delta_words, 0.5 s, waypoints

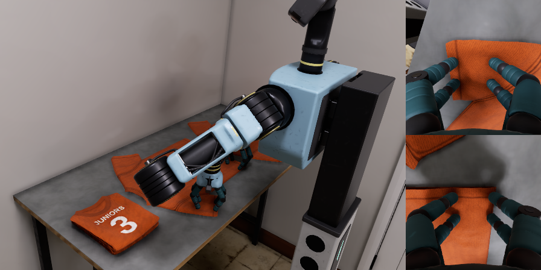R 191 727 1212, 0 100 0, 79 0 -61, 42, tips 19 -29 131, 19 29 132, -19 29 132, -19 -29 131. L 71 728 938, 0 100 0, -100 0 9, 42, tips 19 29 131, 19 -29 131, -19 -29 131, -19 29 131. Base. Camera 747, 3 45 89, 100 -8 0

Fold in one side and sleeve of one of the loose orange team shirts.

R right 1 down 5 open 1t500500500i500500500m500500500r500500501 L down 4t500500500i500500500m500500500r500500500
